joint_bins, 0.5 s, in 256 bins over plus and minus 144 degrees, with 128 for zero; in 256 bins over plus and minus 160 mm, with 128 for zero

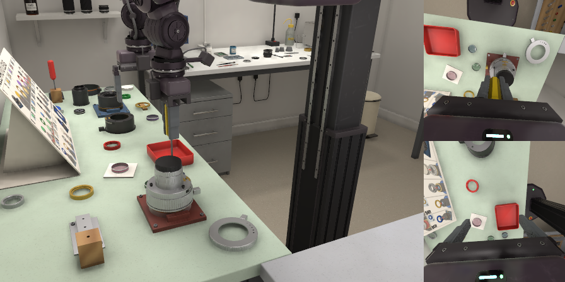R joints 90 49 -119 115 -63 -12 64, 380 -201 174, 0 0 -100, -100 0 0, 110. L joints 77 26 -103 104 -75 -15 169, 387 68 171, 0 0 -100, -4 100 0, 20. Torso joints 916. Base. Camera 611 774 471, -38 -84 -40, -91 41 1

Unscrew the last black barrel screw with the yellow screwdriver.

128 128 128 128 128 128 128 255 129 128 129 129 127 129 129 0 128 128 128 128
